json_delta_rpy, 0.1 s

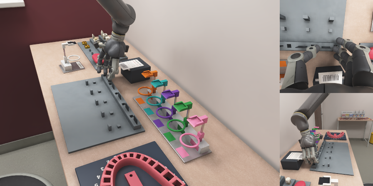R 478 430 918, -25 -10 -96, -51 86 4, 40, tips 0 -33 176, 30 38 178, 0 30 178, -30 38 178. Base. Camera 722 -516 1463, -8 83 -56, 99 12 4

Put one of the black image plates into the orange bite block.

{"arm": {"position": {"x": -0.3, "y": 0.2, "z": -0.3}, "rotation": {"roll": -0.1, "pitch": 0.1, "yaw": 0.0}}}
